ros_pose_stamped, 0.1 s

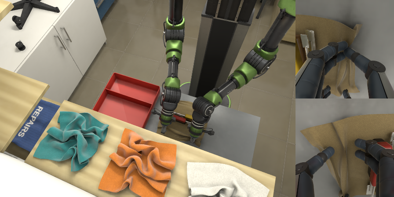R 463 -132 32, 1 0 -100, -100 1 -1, 37, tips 0 -28 146, 12 26 147, -12 26 147. L 476 24 45, -2 0 -100, 100 -1 -2, 0, tips 0 7 146, 12 -3 148, -12 -5 148. Base. Camera 891 22 1183, -42 -24 -88, -37 93 -8
right_pose: {position: {x: 0.4634, y: -0.1316, z: 0.0324}, orientation: {x: -0.705, y: 0.709, z: -0.004, w: 0.003}}
right_gripper: {position: 0.0369}
right_thumb: {thumb_x: 0.0000, thumb_y: -0.0278, thumb_z: 0.1455}
right_index: {index_x: 0.0115, index_y: 0.0261, index_z: 0.1469}
right_middle: {middle_x: -0.0115, middle_y: 0.0262, middle_z: 0.1469}
left_pose: {position: {x: 0.4758, y: 0.0238, z: 0.0455}, orientation: {x: -0.709, y: -0.705, z: 0.006, w: 0.005}}
left_gripper: {position: 0.0000}
left_thumb: {thumb_x: 0.0000, thumb_y: 0.0066, thumb_z: 0.1461}
left_index: {index_x: 0.0115, index_y: -0.0033, index_z: 0.1478}
left_middle: {middle_x: -0.0115, middle_y: -0.0047, middle_z: 0.1477}
base: {forward: 0.0000, left: 0.0000, turn_left: 0.000}

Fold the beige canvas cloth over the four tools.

right_pose: {position: {x: 0.4683, y: -0.1330, z: 0.0362}, orientation: {x: -0.705, y: 0.709, z: 0.001, w: 0.000}}
right_gripper: {position: 0.0388}
right_thumb: {thumb_x: 0.0000, thumb_y: -0.0289, thumb_z: 0.1454}
right_index: {index_x: 0.0115, index_y: 0.0266, index_z: 0.1468}
right_middle: {middle_x: -0.0115, middle_y: 0.0270, middle_z: 0.1469}
left_thumb: {thumb_x: 0.0000, thumb_y: -0.0047, thumb_z: 0.1412}
left_index: {index_x: 0.0115, index_y: 0.0062, index_z: 0.1437}
left_middle: {middle_x: -0.0115, middle_y: 0.0050, middle_z: 0.1435}
base: {forward: 0.0001, left: 0.0000, turn_left: 0.000}
